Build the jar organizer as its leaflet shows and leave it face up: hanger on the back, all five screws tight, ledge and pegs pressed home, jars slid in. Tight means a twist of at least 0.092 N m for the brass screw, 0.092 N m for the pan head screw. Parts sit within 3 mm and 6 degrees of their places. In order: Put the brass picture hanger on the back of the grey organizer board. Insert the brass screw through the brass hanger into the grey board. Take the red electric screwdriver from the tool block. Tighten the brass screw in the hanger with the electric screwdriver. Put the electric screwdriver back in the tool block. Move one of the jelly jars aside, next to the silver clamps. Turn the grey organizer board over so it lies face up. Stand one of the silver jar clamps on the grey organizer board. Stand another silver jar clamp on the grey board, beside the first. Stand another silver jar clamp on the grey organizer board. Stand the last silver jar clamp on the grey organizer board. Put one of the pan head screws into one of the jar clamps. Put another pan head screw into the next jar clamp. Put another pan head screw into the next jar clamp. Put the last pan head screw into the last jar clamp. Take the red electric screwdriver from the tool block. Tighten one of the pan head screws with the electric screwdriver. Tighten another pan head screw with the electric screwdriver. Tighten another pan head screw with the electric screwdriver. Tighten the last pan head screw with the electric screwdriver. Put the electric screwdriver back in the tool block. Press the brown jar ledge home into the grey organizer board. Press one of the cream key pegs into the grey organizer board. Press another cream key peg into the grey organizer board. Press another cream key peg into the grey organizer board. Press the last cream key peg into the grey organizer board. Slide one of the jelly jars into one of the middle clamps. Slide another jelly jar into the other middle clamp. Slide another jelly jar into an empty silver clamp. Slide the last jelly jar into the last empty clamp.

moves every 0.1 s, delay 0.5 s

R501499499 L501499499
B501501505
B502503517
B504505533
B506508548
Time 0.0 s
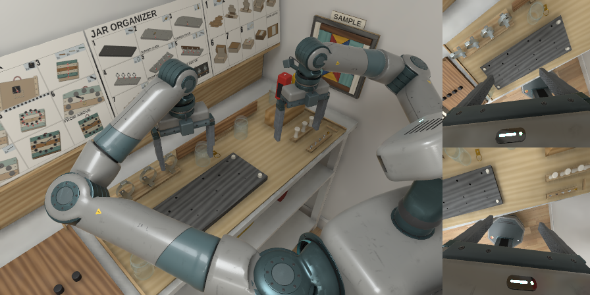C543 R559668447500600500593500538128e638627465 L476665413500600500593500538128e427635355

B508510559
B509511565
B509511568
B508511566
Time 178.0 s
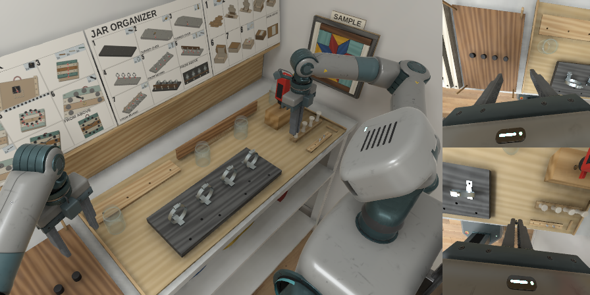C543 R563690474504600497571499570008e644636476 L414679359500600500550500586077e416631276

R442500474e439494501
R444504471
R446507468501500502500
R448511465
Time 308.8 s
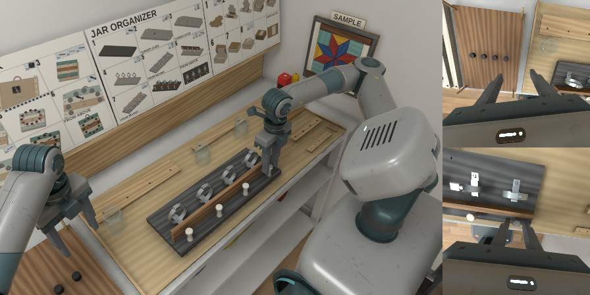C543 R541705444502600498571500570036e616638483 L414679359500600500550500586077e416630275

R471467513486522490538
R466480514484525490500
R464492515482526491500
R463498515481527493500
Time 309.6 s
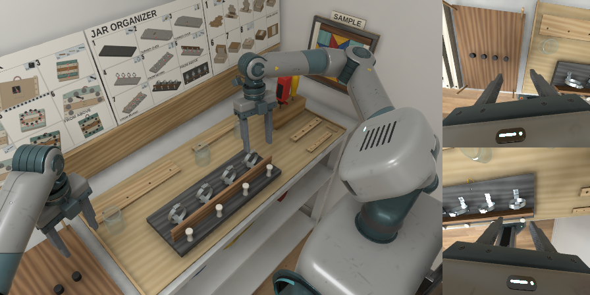C543 R528683449512596475590500544074e605628482 L414679359500600500550500586077e416630276

R457509517480527502500
R456511518480528504500
R457512519480527506500
R457511519481527507500
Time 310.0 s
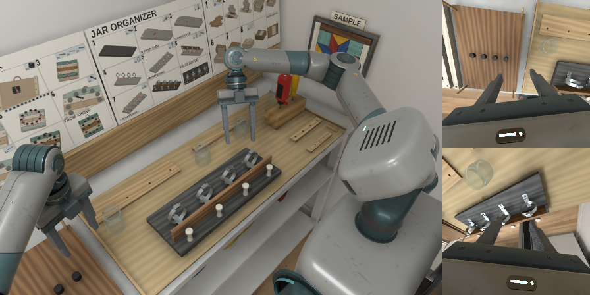C543 R514684455507585448599499512074e595633482 L414679359500600500550500586077e416630275

R462510517484524507500
R470507514488519507500
R482504509492513505500
R491501504
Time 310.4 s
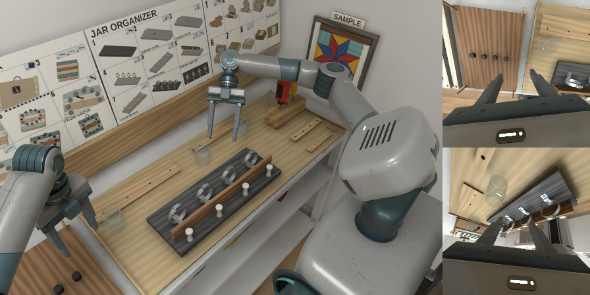C543 R498687461485569429598499478074e590642482 L414679359500600500550500586077e416630275

R498500501
hold
hold
hold
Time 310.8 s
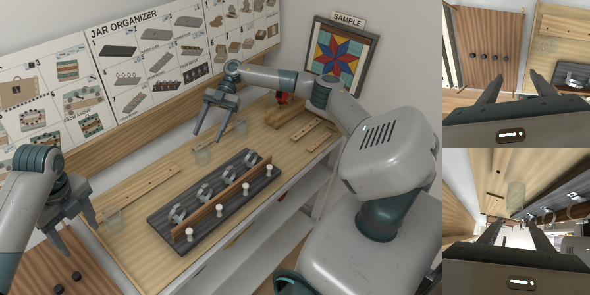C543 R485690467460552425588499453074e589653481 L414679359500600500550500586077e416630275

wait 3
R501509497
R499518494e497509498
R498527492e495512498
R496529491e494514497
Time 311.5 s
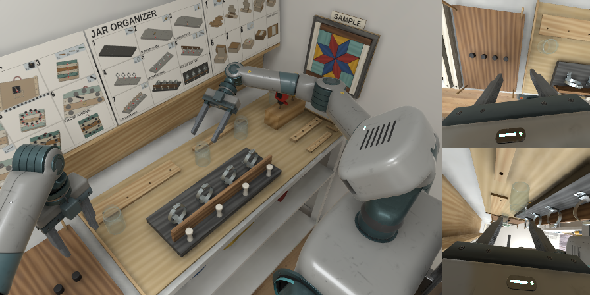C543 R483691468456550425586500449074e590655481 L414679359500600500550500586077e416630275

R497529492e492515497
R497523493
R499515496
hold
hold
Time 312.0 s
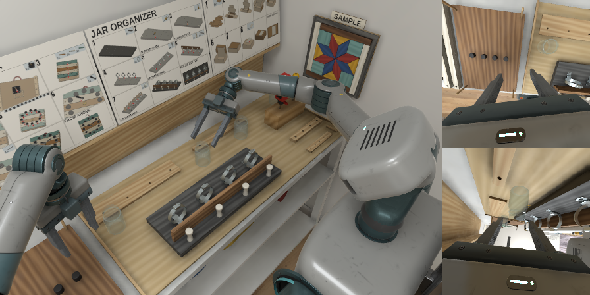C543 R483696466456550425586500449074e590657481 L414679359500600500550500586077e416630275

R501499499
R501499499500500501460
R501499499500500501460
R501499499500500500460
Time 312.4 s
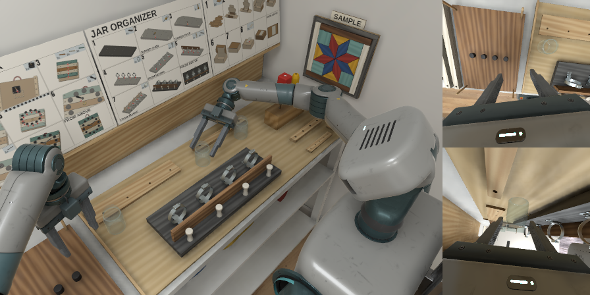C543 R482705464457550425586500450074e589661480 L414679359500600500550500586077e416630275

R501499499500500500490
R501499499500500500490
R501499499500500500490
hold
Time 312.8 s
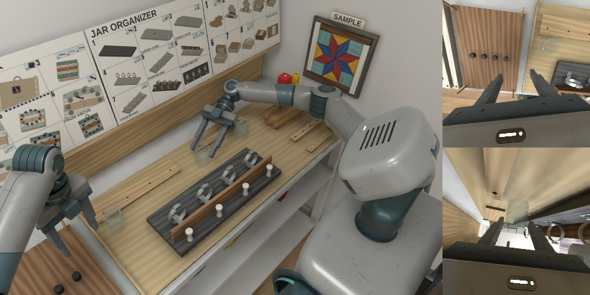C543 R481706464456550425586500449056e589662480 L414679359500600500550500586077e416630275

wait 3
R501488499
R500478499502502499500
R497475496507509496500
R494481492512517492500
R493489489515523488500
R492492488516526486500
R492495487515527483500e499444500
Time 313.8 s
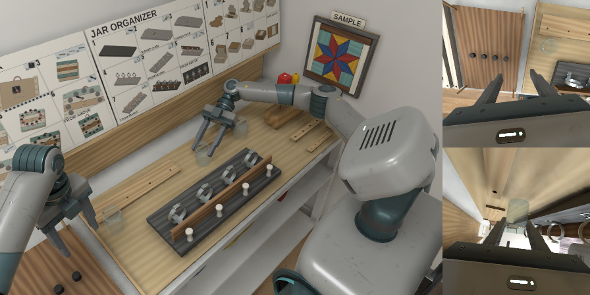C543 R481704464456550425586500449056e589662480 L414679359500600500550500586077e416630275

R493496487514527482500e486439496
R495496487512527480500e471437491
R496496487511527479500e462440486
R497497486509527478500e451443480
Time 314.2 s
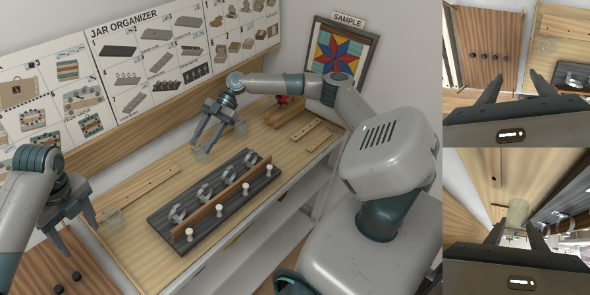C543 R479698461449566444573500432056e597651483 L414679359500600500550500586077e416630275

R498498486508528478500
R499498485505528477500
R499498484503528477500
R500499482501527476500
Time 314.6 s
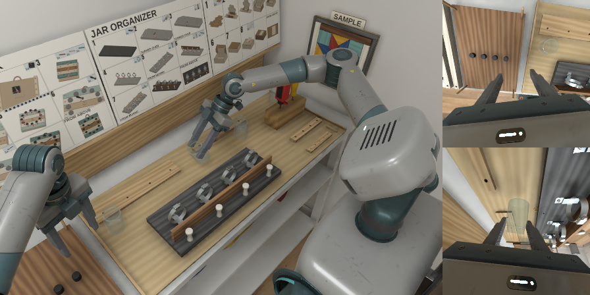C543 R476698456453584474547499412056e594630482 L414679359500600500550500586077e416630275

R500500481500527476500
R500501480498527477500
R500501479496527477500
R500501477493527478500
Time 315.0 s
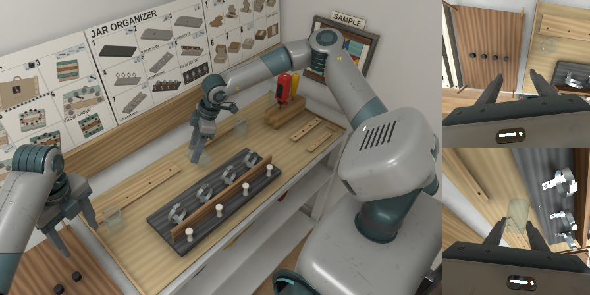C543 R475697451473596496514499401056e576611473 L414679358500600500550500586077e416630275

R499502476491527479500
R498502476489527480500
R498502475488526480500
R499506476488523483500
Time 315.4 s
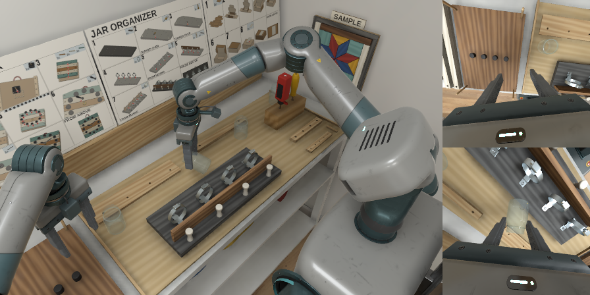C543 R475698444502600499479500402056e556605462 L414679358500600500550500586077e416630275

R500512478489519487500
R502518484493513492500
R504520490
R504514495
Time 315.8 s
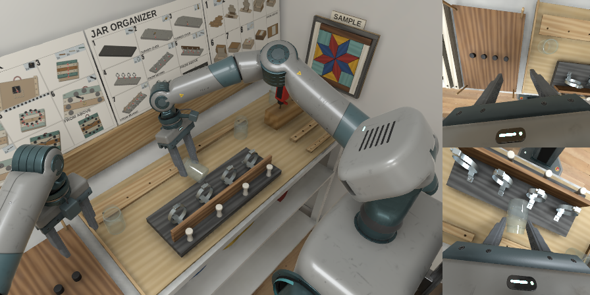C543 R474699436526595482447499415056e541611454 L414679358500600500550500586077e416630275

R503506498
hold
hold
hold
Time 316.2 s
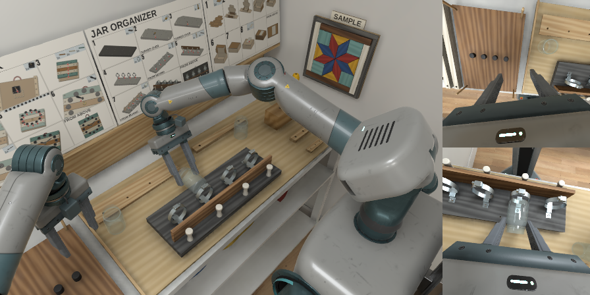C543 R474704429535587465429500429056e533622451 L414679359500600500550500586077e416630275

hold
R502499501
hold
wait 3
R503498498
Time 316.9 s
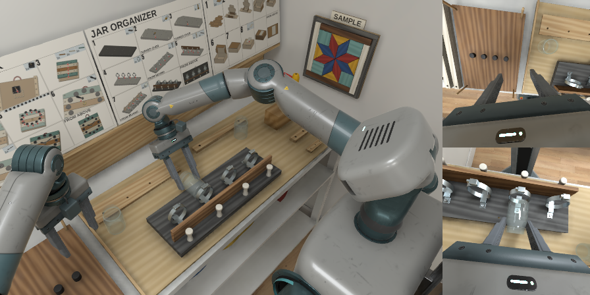C543 R474706428535587465429500430056e533624451 L414679358500600500550500586077e416630275

R504498497
R505498495500499501500
R506499495e500496499
R506499495e501495499
R506498495e500497499
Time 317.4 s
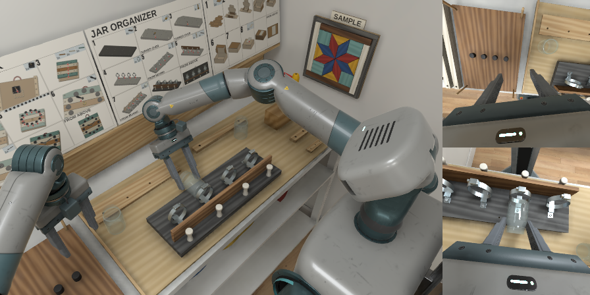C543 R474706428535587465429500430056e533624452 L414679358500600500550500586077e416630275

R506498494e500499500
R506499494e501501501
R507499495
R507499495
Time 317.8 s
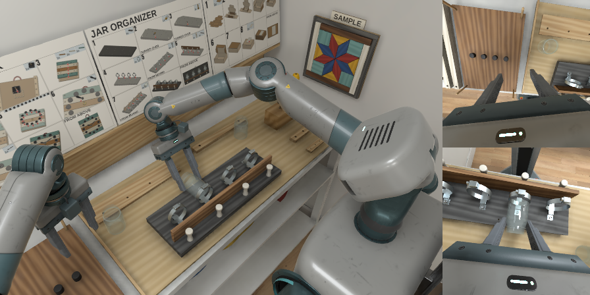C543 R476706427535587465430500429056e534623452 L414679358500600500550500586077e416630275

R507499495
R506499495
R506499495
R506499495
